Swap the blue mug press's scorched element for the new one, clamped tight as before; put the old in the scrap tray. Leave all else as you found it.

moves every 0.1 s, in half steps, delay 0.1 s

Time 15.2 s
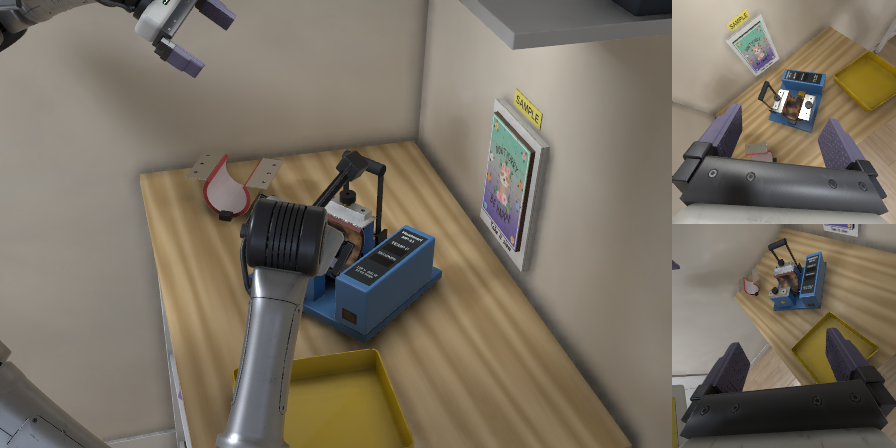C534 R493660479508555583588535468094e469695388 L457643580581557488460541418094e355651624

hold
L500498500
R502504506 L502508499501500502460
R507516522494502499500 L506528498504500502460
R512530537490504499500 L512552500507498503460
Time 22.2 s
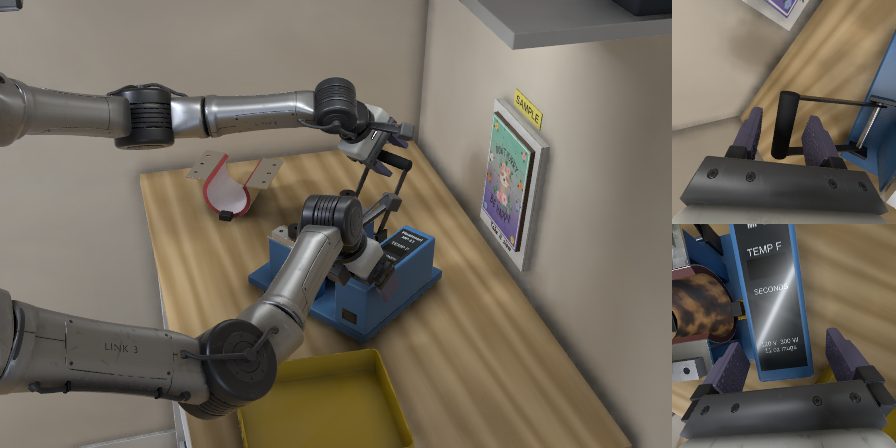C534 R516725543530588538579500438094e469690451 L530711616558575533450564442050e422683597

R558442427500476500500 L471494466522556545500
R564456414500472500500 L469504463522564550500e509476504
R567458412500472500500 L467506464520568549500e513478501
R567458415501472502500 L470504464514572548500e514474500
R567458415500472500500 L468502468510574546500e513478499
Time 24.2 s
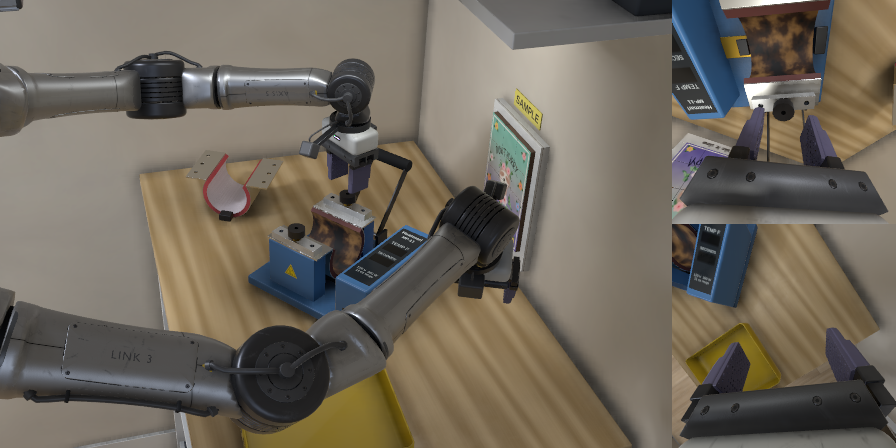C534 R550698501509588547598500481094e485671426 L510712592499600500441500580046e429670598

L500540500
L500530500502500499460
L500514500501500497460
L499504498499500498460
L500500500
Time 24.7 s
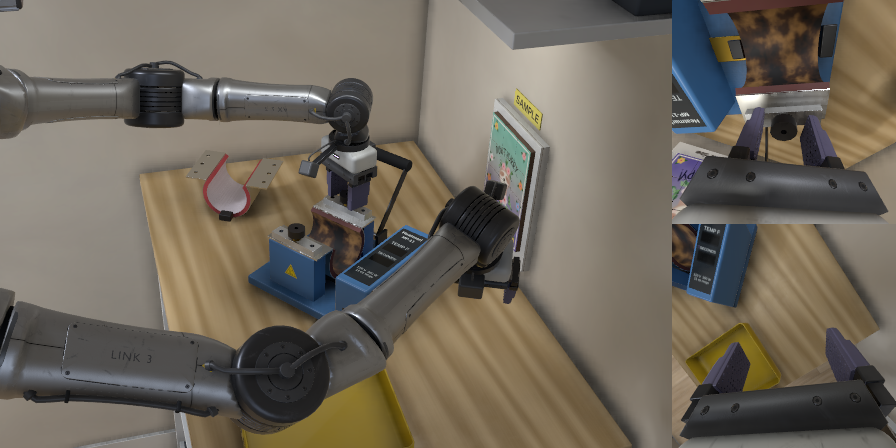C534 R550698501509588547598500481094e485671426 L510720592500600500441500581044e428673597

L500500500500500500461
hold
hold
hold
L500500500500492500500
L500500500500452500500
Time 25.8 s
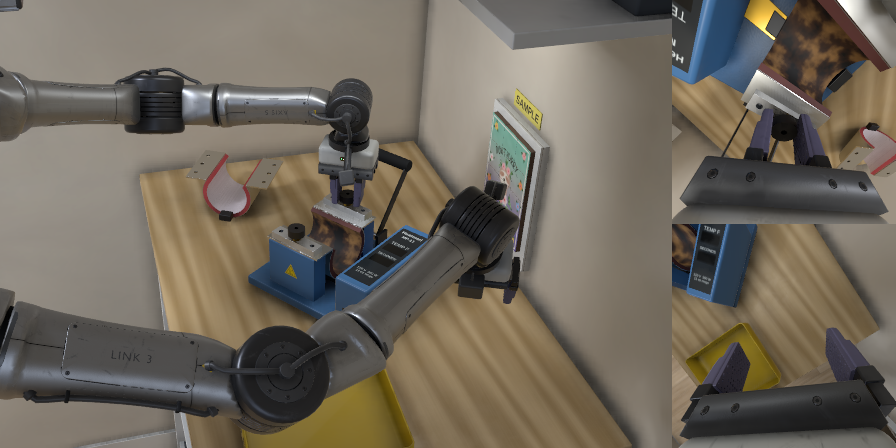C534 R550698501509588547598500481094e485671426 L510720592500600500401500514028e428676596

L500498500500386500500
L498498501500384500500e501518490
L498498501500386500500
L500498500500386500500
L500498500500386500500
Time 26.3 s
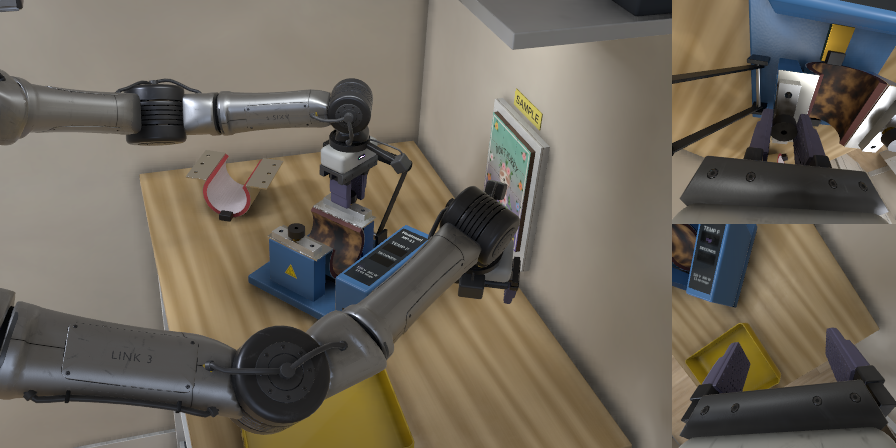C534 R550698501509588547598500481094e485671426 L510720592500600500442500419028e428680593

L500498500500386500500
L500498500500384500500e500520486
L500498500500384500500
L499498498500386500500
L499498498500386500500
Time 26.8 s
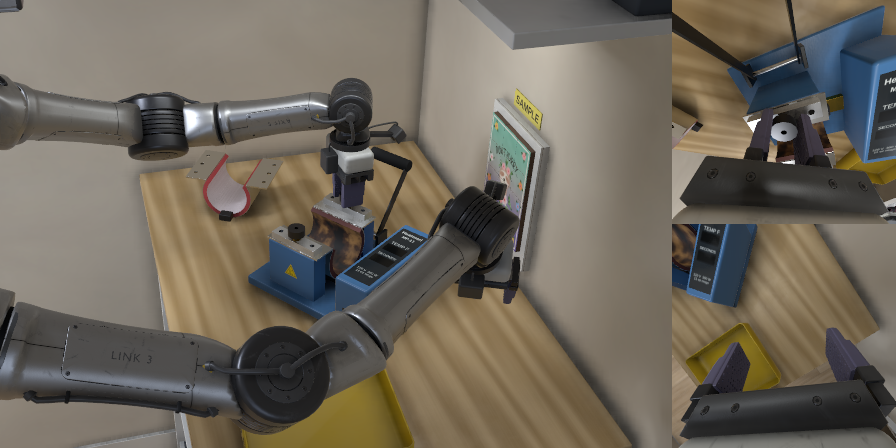C534 R550698501509588547598500481094e485671426 L510720592500600500536500407028e429684590

L499498498500386500500e503518482
L499498498500386500500
L499498498500388500500e500508493
L499498498500390500500e498502501
L499498498500392500500e498500501
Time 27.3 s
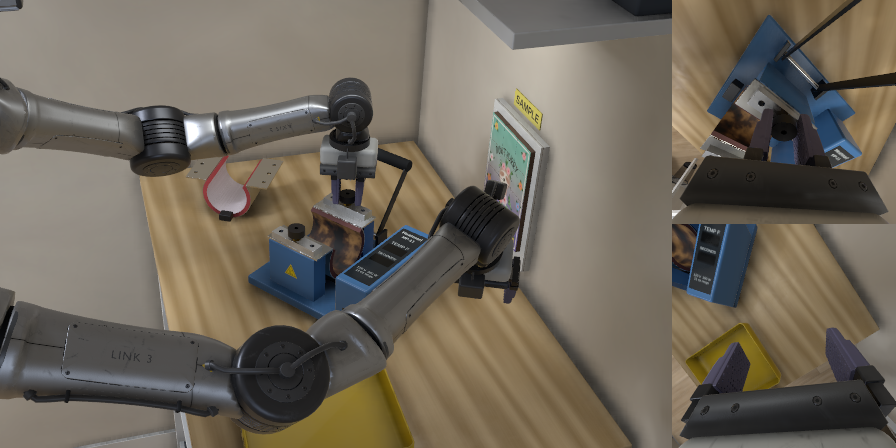C534 R550698501509588547598500481094e485671426 L510720592500600500600500499028e430688586

L500498500500392500500e499498503
L500498500500390500500
L500498500502390499500
L500498500500426500500
L500498500500470500500
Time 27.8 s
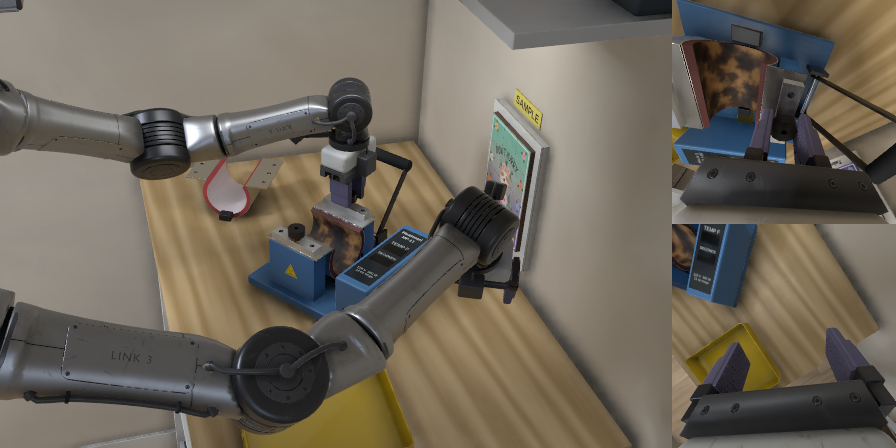C534 R550698501509588547598500481094e485671426 L510720592500600500560500580028e430690585

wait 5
L500496500
hold
hold
L500496500500500500510
L500496500500500500509
hold
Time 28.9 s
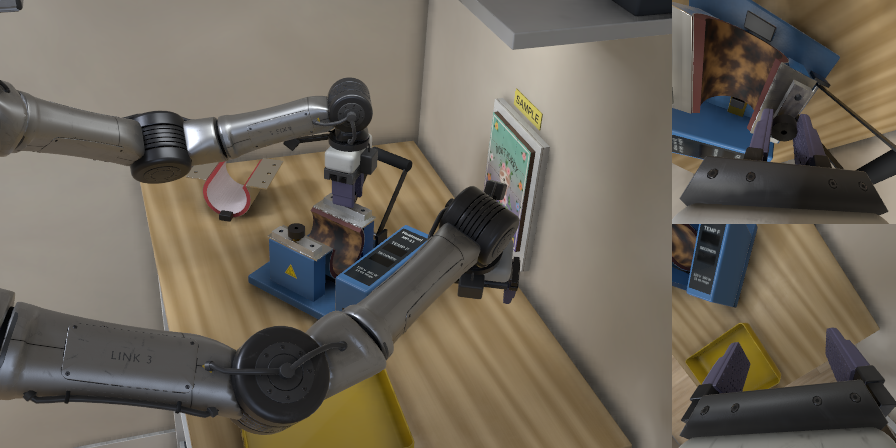C534 R549698501509588547598500481094e485671426 L510720592500600500540500592028e430690585

hold
L500502500500518500500
L500502500500564500500e493476526
L500500500500600500500
L499498503500612500500
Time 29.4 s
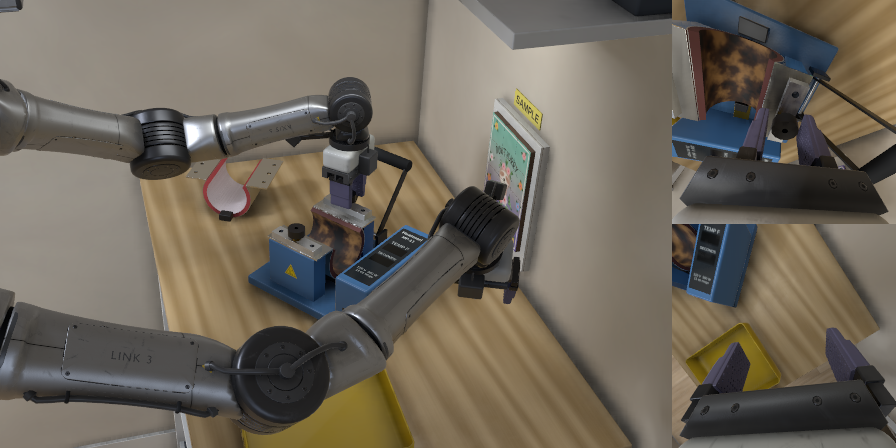C534 R549698501509588547598500481094e485671426 L510719592500600500559500581037e429688587

L499500498500614500500
L499500498500614500500
L500500500500614500500
L501500502500614500500
L500500500500614500500
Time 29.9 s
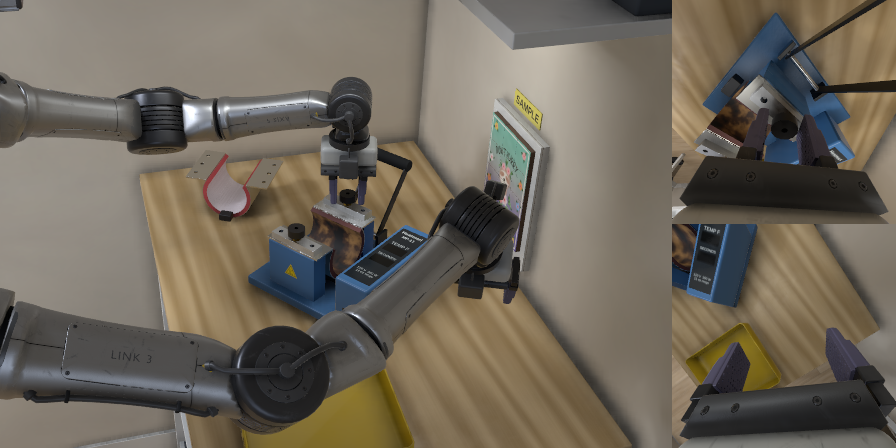C534 R550698501509588547598500481094e485671426 L510719592500600500599500486037e428682592

L500500500500616500500
L500500500500614500500
L500500500500614500500
L500498500499616498500
L500500500498614501500e498492504
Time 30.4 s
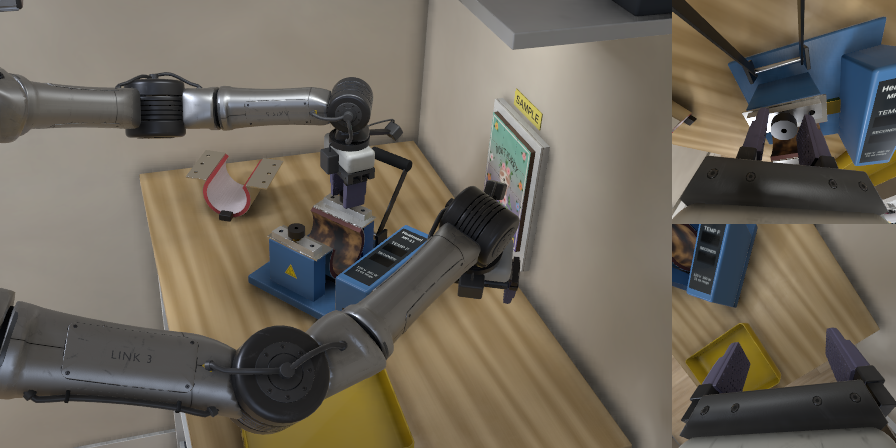C534 R550698501509588547598500481094e485671426 L510719592500600500533500406037e428677595

L500500500500614500500
L502500499500614500500
L499500503500614500500
L498500501500614500500
L500498500500614500500
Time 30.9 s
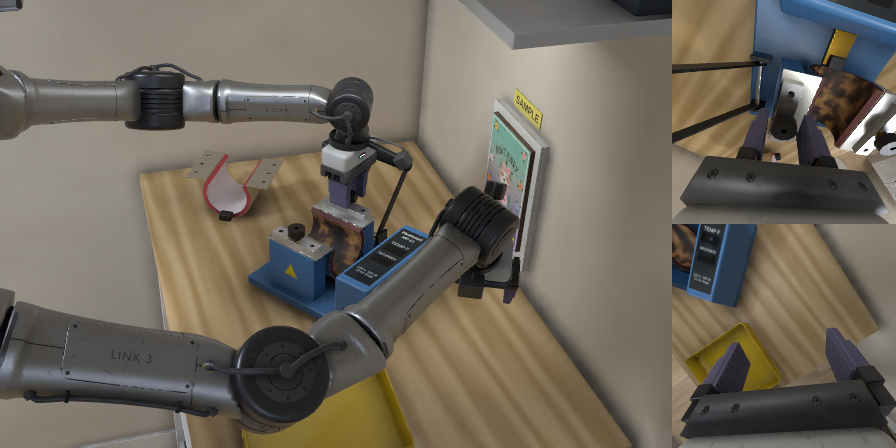C534 R550698501509588547598500481094e485671426 L510719592500600500432500427037e428674597

L502500499500614500500
L500500500500614500500
L500500500500614500500
L500500500500616500500
L500500500500614500500
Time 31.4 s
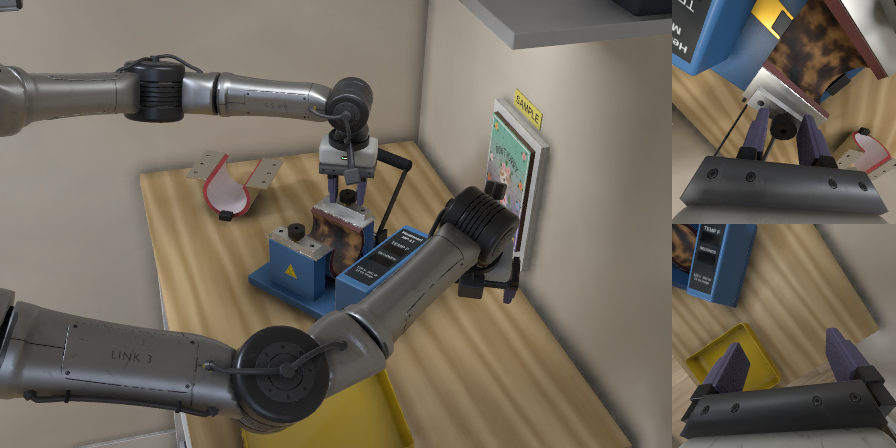C534 R550698501509588547598500481094e485671426 L510719592500600500401500516037e428670598

L500498500500596500463
L500500500500552500500
hold
hold
hold
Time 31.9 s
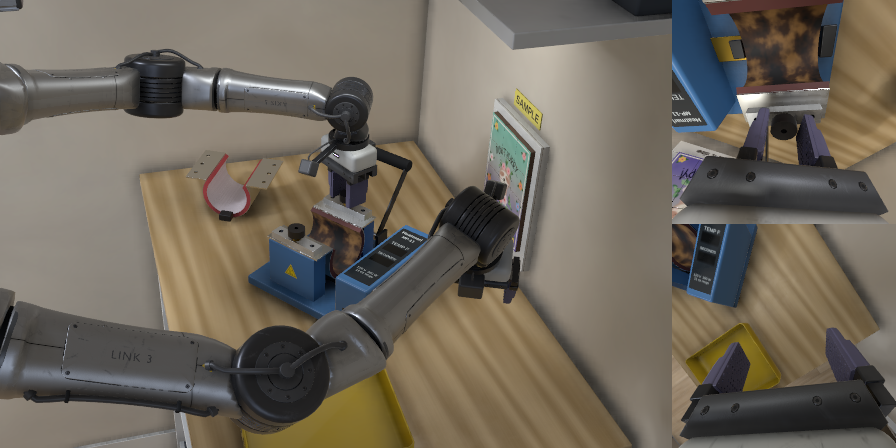C534 R550698501509588547598500481094e485671426 L510719592501600500441500581036e428669599

hold
L500500500501482502500e500508496
L500500500500438500500
L500500500500400500500
L500500500500388500500
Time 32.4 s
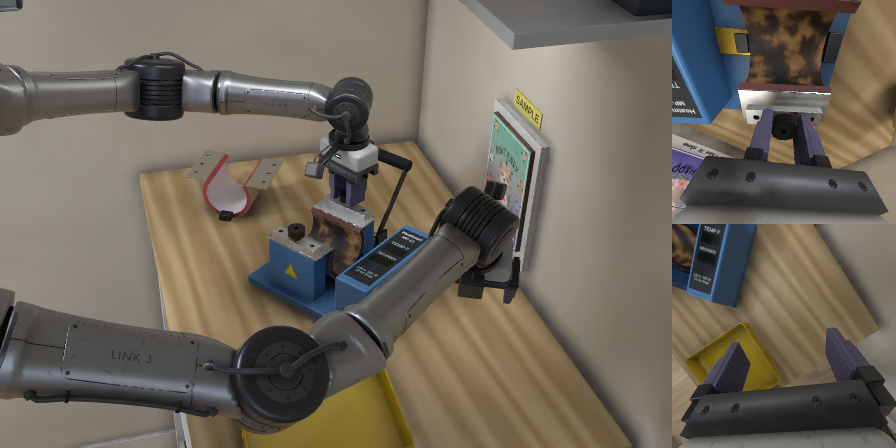C534 R550698501509588547598500481094e485671426 L510719592500600500431500573028e428670598

L500500500500386500500
L500500500500386500500
L500500500500386500500
L500500500500386500500
L498500501500386500500
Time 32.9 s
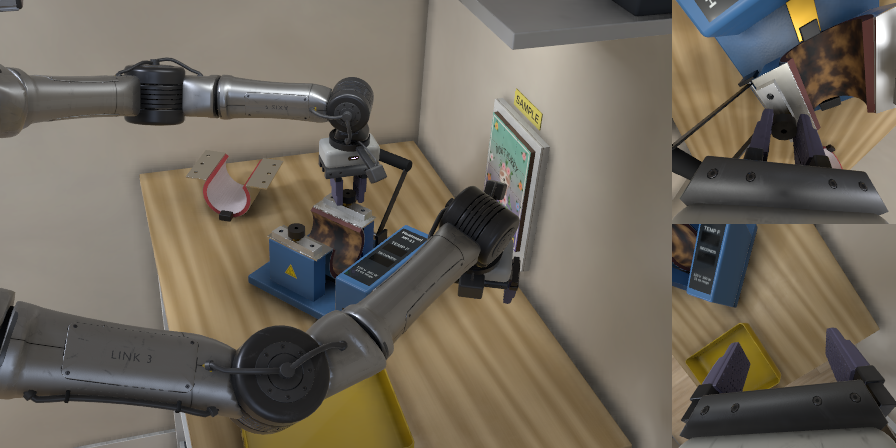C534 R550698501509588547598500481094e485671426 L510719592500600500406500465028e428672597

L498500501500386500500e498516494
L500500500500386500500
L500500500500386500500
L500500500500386500500
L500500500500384500500
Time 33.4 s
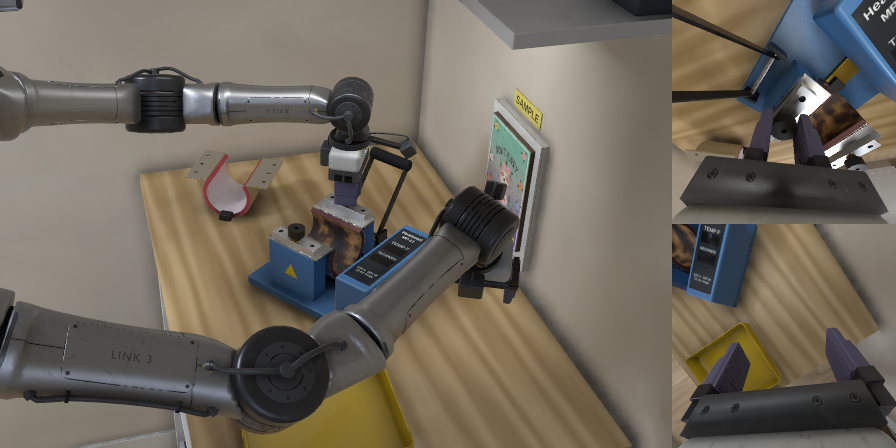C534 R550698501509588547598500481094e485671426 L510719592500600500488500401028e428676596

L500498500500384500500
L500498500500386500500e500520488
L499498498500386500500
L499498498500386500500
L499498498500386500500
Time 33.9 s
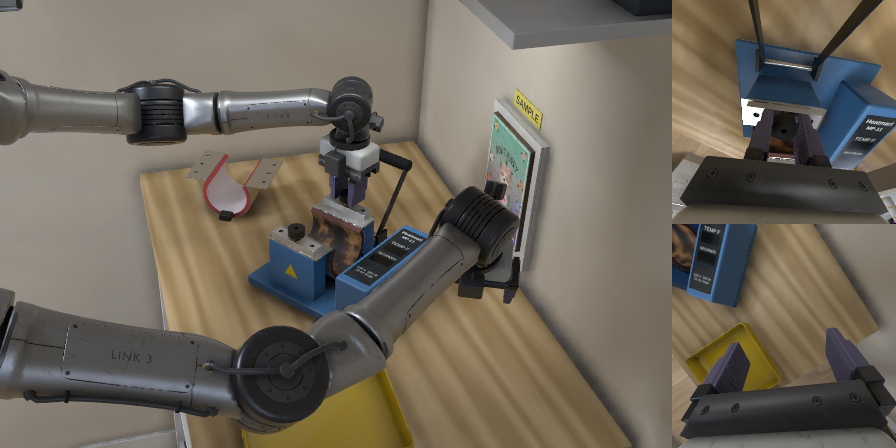C534 R550698501509588547598500481094e485671426 L510719592500600500583500444028e428680593

L499498498500386500500
L500498500500386500500
L500498500500386500500
L500498500500384500500
L500498500500386500500e504522481
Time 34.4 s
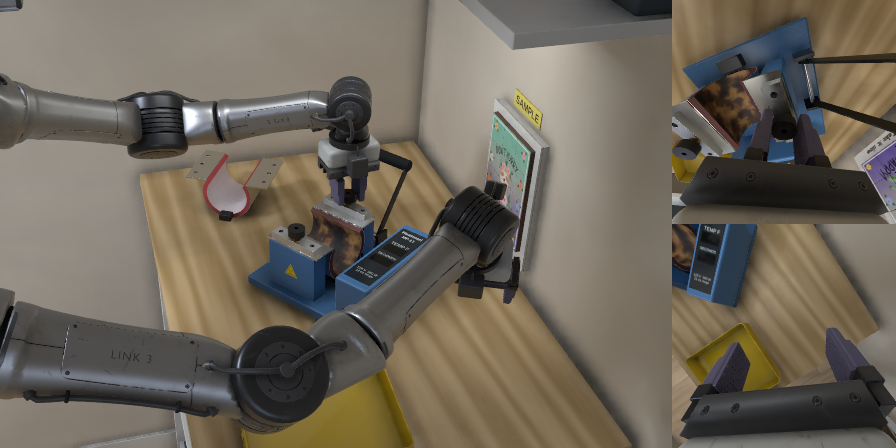C534 R550698501509588547598500481094e485671426 L510719592500600500588500547028e429684590

L500498500500404500500
L500498500500448500500
hold
hold
L500498500500500500510
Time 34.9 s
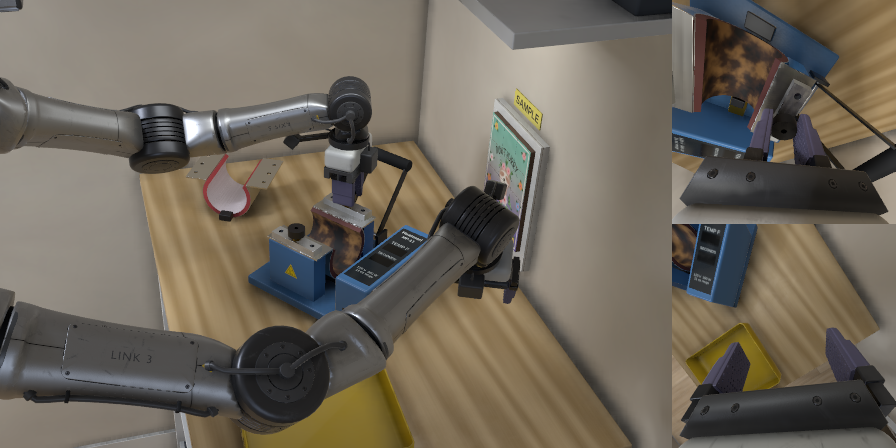C534 R549698501509588547598500481094e485671426 L510719592500600500540500592028e429687587

L500498500500500500509
hold
hold
L500500500
hold
L500502500500504500500
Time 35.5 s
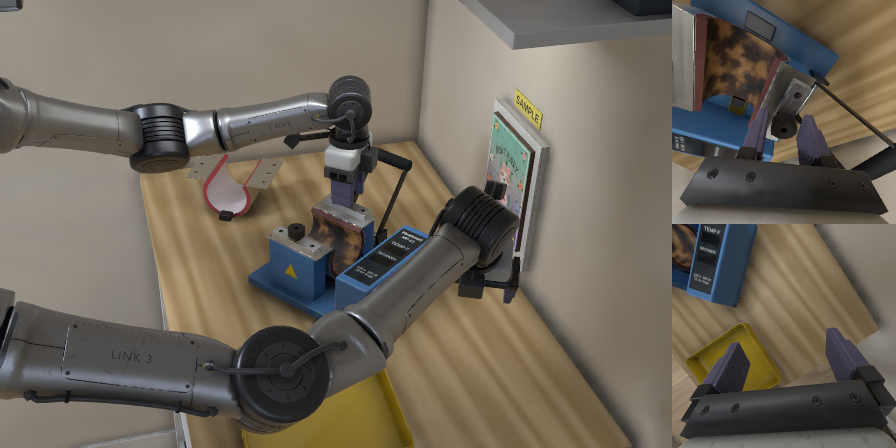C534 R550698501509588547598500481094e485671426 L510719592500600500540500592037e429687587

L500500500500540500500
L500500500500584500500
L500500500500608500500
L500500500500614500500
L500500500500614500500
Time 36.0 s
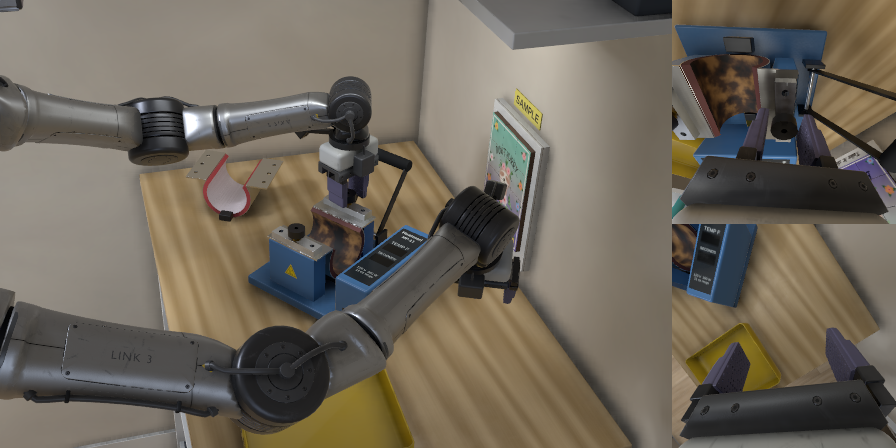C534 R550698501509588547598500481094e485671426 L510719592500600500574500567037e429685590

L500498500500614500500
L500498500500614500500
L500500500500614500500
L500500500500614500500
L500500500500614500500e497490507
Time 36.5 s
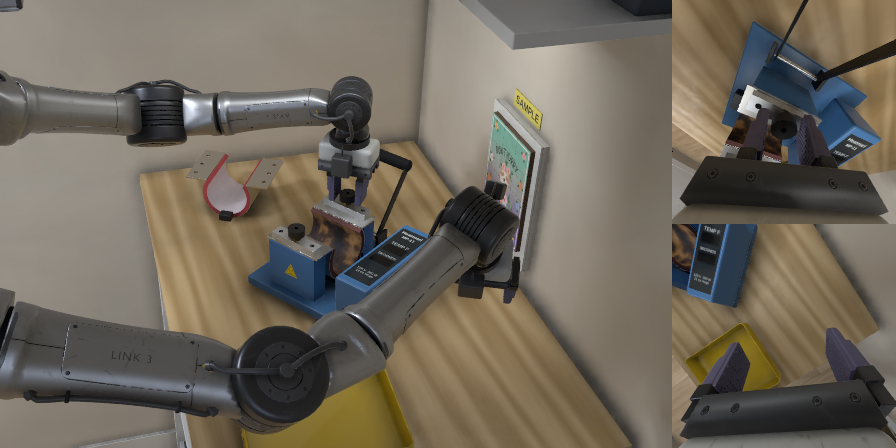C534 R550698501509588547598500481094e485671426 L510719592500600500589500455037e428679594

L500500500500614500500
L500500500500616500500
L500500500500614500500
L500500500498614501500
L500500500498614501500
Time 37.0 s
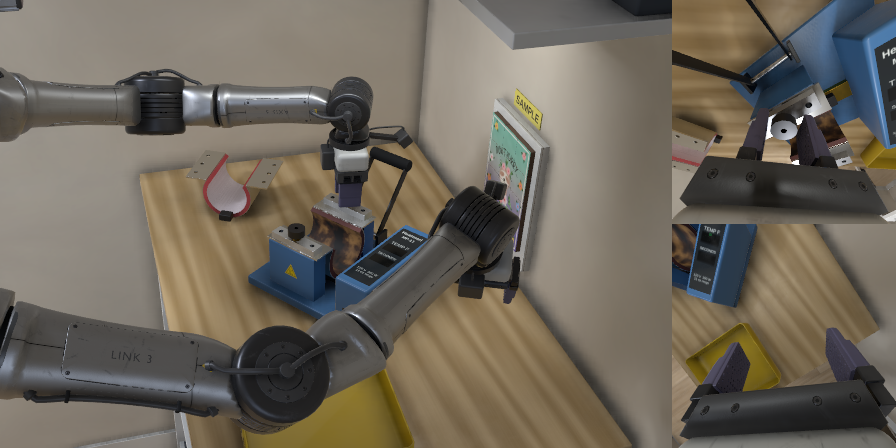C534 R550698501509588547598500481094e485671426 L510719592500600500501500400037e428676596

L500500500500614500500
L500498500499614498500
L500498500500614500500
L500500500500614500500e499494503
L500500500500614500500
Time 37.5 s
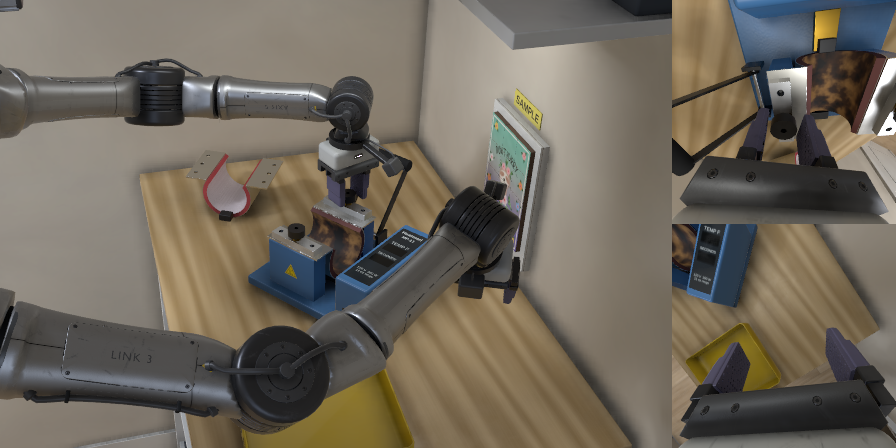C534 R549698501509588547598500481094e485671426 L510719592500600500412500452037e428672597

L498500501500616500500
L501500502500616500500
L501500502500614500500
L500500500500610500463
L500500500500576500500
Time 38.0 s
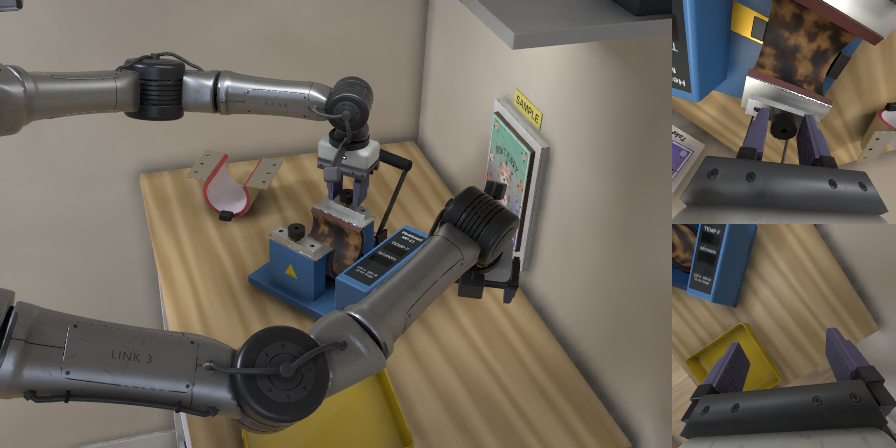C534 R550698501509588547598500481094e485671426 L510719592500600500417500556037e428669599

L499500498500530500500
hold
L500500500
hold
L500500500500496500500
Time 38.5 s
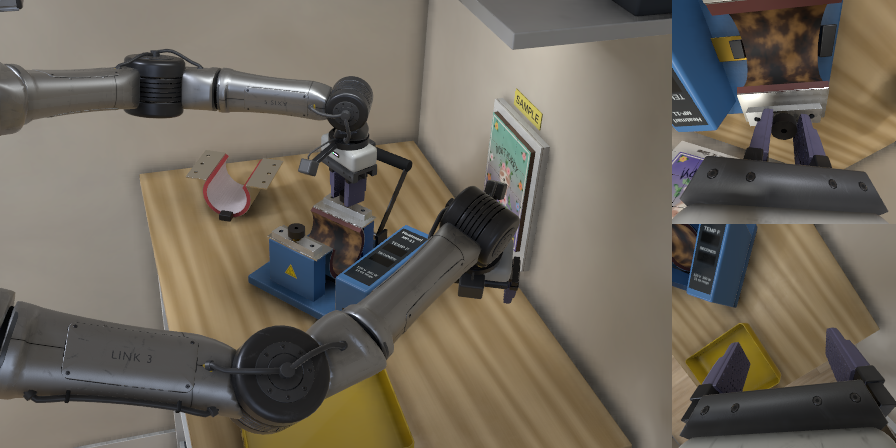C534 R550698501509588547598500481094e485671426 L510719592501600500441500581028e428669599

L500500500500460500500
L500500500500414500500
L500500500498392501500
L500500500498386501500e500516493
L500500500500386500500
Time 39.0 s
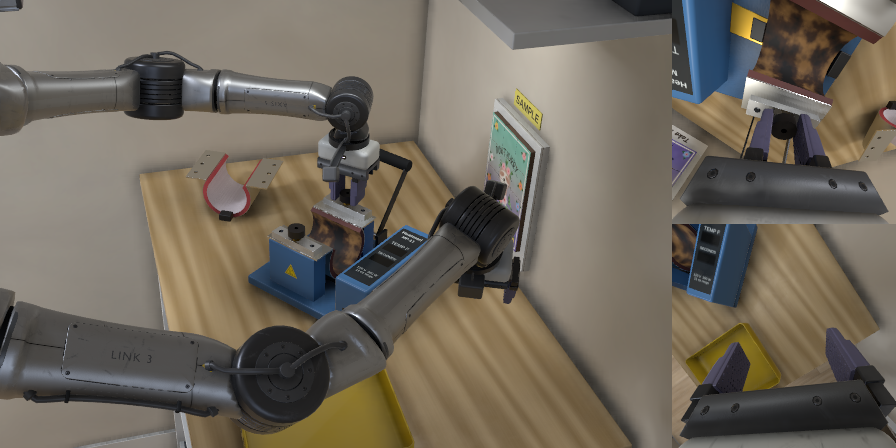C534 R550698501509588547598500481094e485671426 L510719592500600500408500539028e428670598

L500500500500386500500
L500500500500384500500
L500500500500386500500
L498500501500386500500
L500500500500386500500
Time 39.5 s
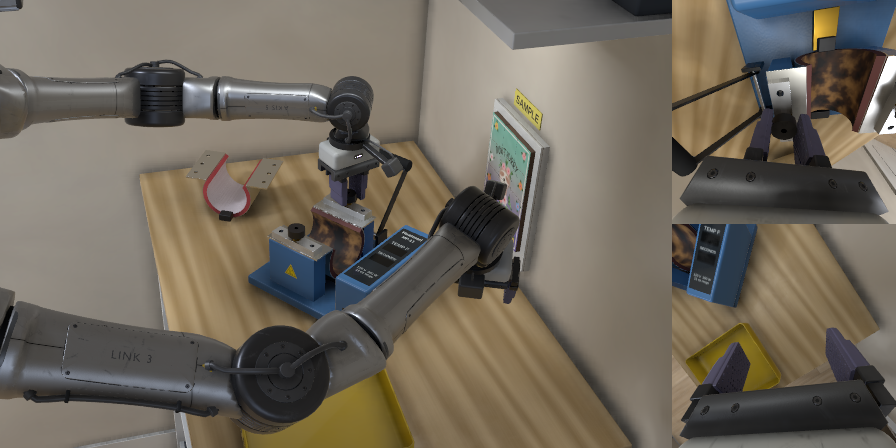C534 R550698501509588547598500481094e485671426 L510719592500600500423500436028e428673597

L500500500500386500500
L500500500500384500500
L500500500500384500500e499518491
L500500500500386500500
L500500500500386500500
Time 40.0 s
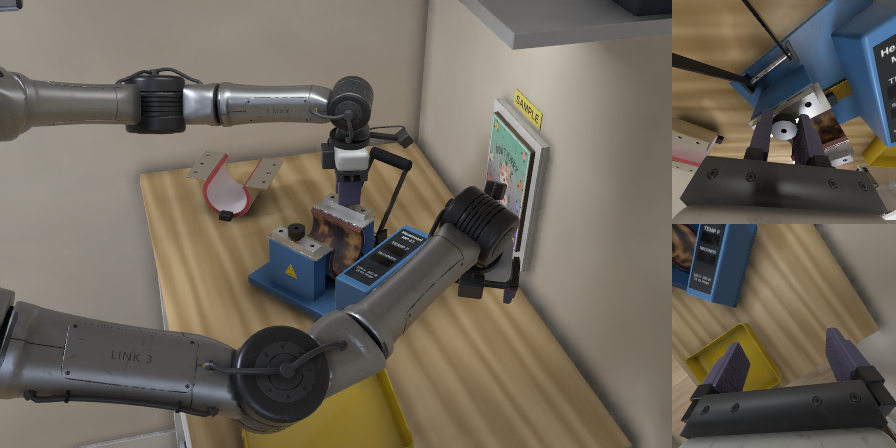C534 R550698501509588547598500481094e485671426 L510719592500600500521500402028e428676595

L500500500500386500500
L499500498500386500500
L499500498500386500500
L500500500500386500500e500520486
L500500500500386500500
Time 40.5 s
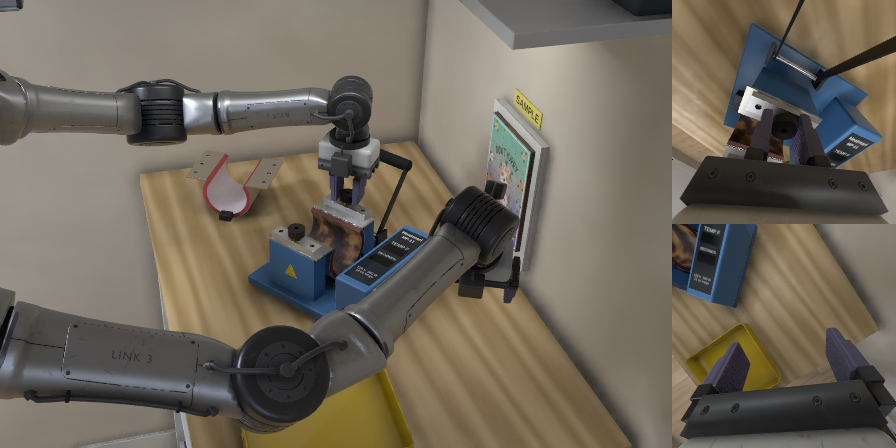C534 R550697501509588547598500481094e485671426 L510719592500600500593500463028e428680593

R500500500 L500500500500384500500
L500500500500386500500
L500500500500386500500
L500500500500390500500
L500500500500424500500
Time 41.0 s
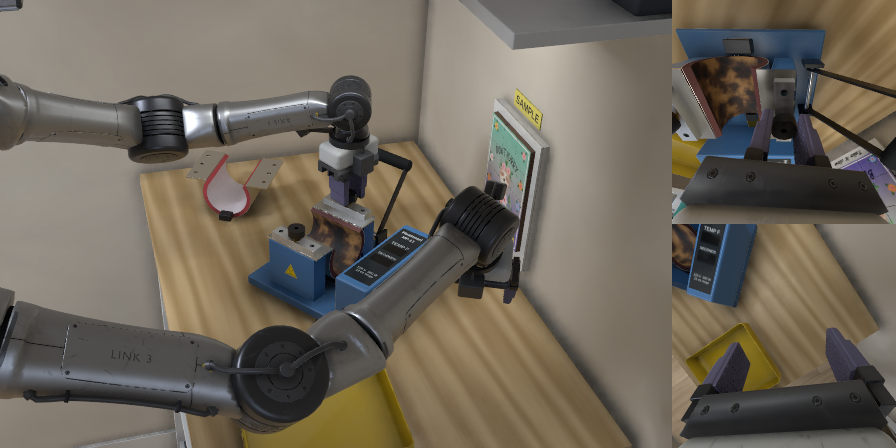C534 R549698501509588547598500481094e485671426 L510719592500600500568500573028e429685589

L500500500500470500500
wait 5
L500502500
hold
hold
L500502500500500500510
L500502500500500500509
hold
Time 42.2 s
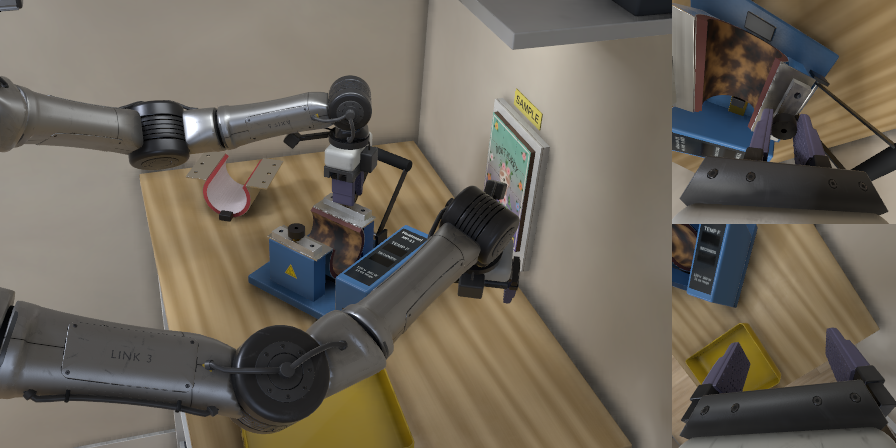C534 R550697501509588547598500481094e485671426 L510719592500600500540500592028e429686588

hold
L500498500500518500500
L500498500500562500500
L500500500500598500500e498488511
L500500500500612500500
